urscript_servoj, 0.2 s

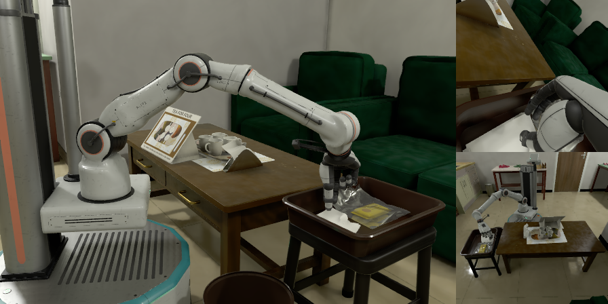R joints 20 49 65 19 78 -124, 746 -108 6, 2 0 -100, 44 90 1, 33, tips 21 39 177, 34 94 178, 9 94 178, -14 57 93, -30 56 84. Torso joints 65. Base. Camera 272 -1232 490, 13 95 -27, 99 -13 1
servoj([0.3544, 0.8581, 1.1403, 0.3327, 1.3696, -2.1620])
rq_move(193)
set_thumb([0.021, 0.039, 0.177])
set_index([0.034, 0.094, 0.178])
set_middle([0.009, 0.094, 0.178])
set_ring([-0.014, 0.057, 0.093])
set_little([-0.030, 0.056, 0.084])
set_torso([0.065])
set_base([0.000, 0.000, 0.0000])

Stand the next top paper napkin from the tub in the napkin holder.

servoj([0.3545, 0.8800, 1.1072, 0.3121, 1.4204, -2.2038])
rq_move(192)
set_thumb([0.021, 0.039, 0.176])
set_index([0.033, 0.094, 0.178])
set_middle([0.009, 0.093, 0.177])
set_base([0.000, 0.000, -0.0002])
